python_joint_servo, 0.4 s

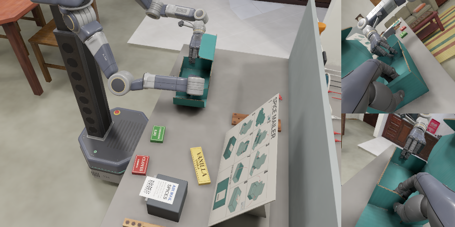R joints 25 47 -40 51 79 -96 -79, 501 -121 41, -22 21 -95, 1 98 21, 0, tips 13 45 122, 28 54 125, 5 57 124, -10 43 56, -22 42 50. L joints 49 42 -68 76 92 -76 -76, 475 106 52, 2 -31 -95, -6 95 -32, 4, tips 15 -41 121, 23 -60 124, 6 -60 124, -10 -41 57, -22 -41 52. Torso joints 588. Base. Camera 698 -1132 942, -19 67 -72, 97 26 -1
right.servo_j([0.438, 0.818, -0.697, 0.883, 1.371, -1.680, -1.374])
right.gripper.move(0.000)
right.move_thumb(0.013, 0.045, 0.122)
right.move_index(0.028, 0.054, 0.125)
right.move_middle(0.005, 0.057, 0.124)
right.move_ring(-0.010, 0.043, 0.056)
right.move_little(-0.022, 0.042, 0.050)
left.servo_j([0.853, 0.734, -1.193, 1.320, 1.599, -1.327, -1.330])
left.gripper.move(0.004)
left.move_thumb(0.015, -0.041, 0.121)
left.move_index(0.023, -0.060, 0.124)
left.move_middle(0.006, -0.060, 0.124)
left.move_ring(-0.010, -0.041, 0.057)
left.move_little(-0.022, -0.041, 0.052)
torso.move(0.588)
base.move(0.000, 0.000, 0.000)

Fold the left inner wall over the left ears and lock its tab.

right.servo_j([0.425, 0.818, -0.702, 0.837, 1.363, -1.671, -1.394])
right.move_thumb(0.021, 0.077, 0.103)
right.move_index(0.019, 0.035, 0.116)
right.move_middle(0.005, 0.039, 0.115)
right.move_ring(-0.011, 0.043, 0.055)
right.move_little(-0.021, 0.041, 0.051)
left.servo_j([0.827, 0.740, -1.214, 1.305, 1.549, -1.302, -1.309])
left.gripper.move(0.000)
left.move_thumb(0.016, -0.049, 0.119)
left.move_index(0.022, -0.055, 0.123)
left.move_middle(0.006, -0.055, 0.122)
left.move_ring(-0.010, -0.043, 0.056)
left.move_little(-0.021, -0.041, 0.052)
torso.move(0.586)
